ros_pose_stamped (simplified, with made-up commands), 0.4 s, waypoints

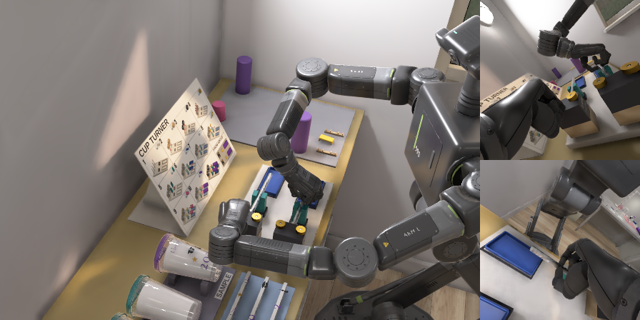R 346 -87 876, -3 -7 -100, -94 34 0, 0, tips 19 36 106, 19 56 107, 6 45 63, -10 43 56, -22 42 51. L 536 36 917, -16 -52 -84, 18 82 -55, 0, tips 21 -44 80, 17 -50 125, 6 -43 75, -10 -40 67, -22 -39 60. Base. Camera 669 1136 2029, -8 -77 -63, -100 6 6
right_pose: {position: {x: 0.3459, y: -0.0875, z: 0.8760}, orientation: {x: 0.572, y: -0.819, z: 0.023, w: 0.032}}
right_gripper: {position: 0.0000}
right_thumb: {thumb_x: 0.0190, thumb_y: 0.0362, thumb_z: 0.1057}
right_index: {index_x: 0.0188, index_y: 0.0562, index_z: 0.1070}
right_middle: {middle_x: 0.0063, middle_y: 0.0446, middle_z: 0.0628}
right_ring: {ring_x: -0.0103, ring_y: 0.0431, ring_z: 0.0561}
right_little: {little_x: -0.0219, little_y: 0.0416, little_z: 0.0513}
left_pose: {position: {x: 0.5362, y: 0.0355, z: 0.9172}, orientation: {x: -0.109, y: -0.952, z: 0.281, w: 0.051}}
left_gripper: {position: 0.0000}
left_thumb: {thumb_x: 0.0210, thumb_y: -0.0442, thumb_z: 0.0804}
left_index: {index_x: 0.0168, index_y: -0.0501, index_z: 0.1251}
left_middle: {middle_x: 0.0059, middle_y: -0.0434, middle_z: 0.0746}
left_ring: {ring_x: -0.0097, ring_y: -0.0403, ring_z: 0.0665}
left_little: {little_x: -0.0224, little_y: -0.0387, little_z: 0.0601}
base: {forward: 0.0000, left: 0.0000, turn_left: 0.000}

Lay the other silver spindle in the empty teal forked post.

right_pose: {position: {x: 0.3470, y: -0.0863, z: 0.8759}, orientation: {x: 0.572, y: -0.819, z: 0.023, w: 0.031}}
right_thumb: {thumb_x: 0.0199, thumb_y: 0.0542, thumb_z: 0.0958}
right_index: {index_x: 0.0236, index_y: 0.0363, index_z: 0.0903}
right_middle: {middle_x: 0.0063, middle_y: 0.0446, middle_z: 0.0627}
right_ring: {ring_x: -0.0107, ring_y: 0.0426, ring_z: 0.0556}
right_little: {little_x: -0.0212, little_y: 0.0408, little_z: 0.0521}
left_pose: {position: {x: 0.5347, y: 0.0354, z: 0.9020}, orientation: {x: -0.108, y: -0.955, z: 0.273, w: 0.054}}
left_thumb: {thumb_x: 0.0211, thumb_y: -0.0444, thumb_z: 0.0799}
left_index: {index_x: 0.0168, index_y: -0.0511, index_z: 0.1251}
left_middle: {middle_x: 0.0062, middle_y: -0.0434, middle_z: 0.0754}
left_ring: {ring_x: -0.0096, ring_y: -0.0401, ring_z: 0.0671}
left_little: {little_x: -0.0228, little_y: -0.0386, little_z: 0.0608}
base: {forward: 0.0000, left: 0.0001, turn_left: 0.000}
